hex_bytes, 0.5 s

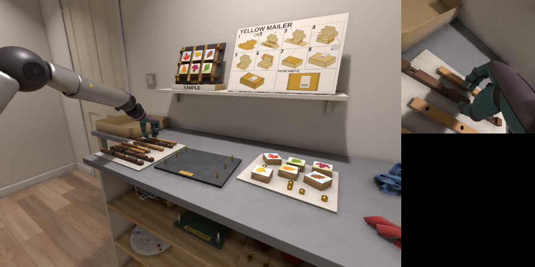R -257 285 878, 6 99 9, 49 -11 87, 28, tips 15 25 124, 23 68 125, 6 68 125, -10 40 66, -22 39 60. Base. Camera 1153, 0 30 96, 100 1 0

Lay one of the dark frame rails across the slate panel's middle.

80C7E28F4800800800B47800800800800800800800800800800800800800800800800800800
